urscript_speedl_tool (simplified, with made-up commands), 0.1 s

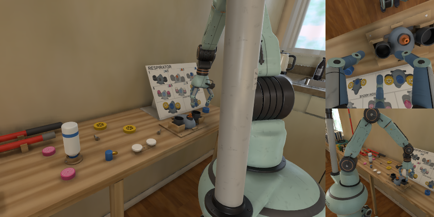R 208 327 902, 0 100 -1, -99 0 11, 79, tips 0 -47 147, 41 24 146, -41 24 146. Base. Camera 438, 3 38 92, 100 -8 0

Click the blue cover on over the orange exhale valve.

speedl(in_tool([-0.211, -0.065, 0.025, -0.03, -0.02, 1.18]), a=5)
rq_move(111)
set_thumb([0.000, 0.000, 0.000])
set_index([0.000, 0.000, 0.000])
set_middle([0.000, 0.000, 0.000])
set_base([0.000, 0.000, 0.00])
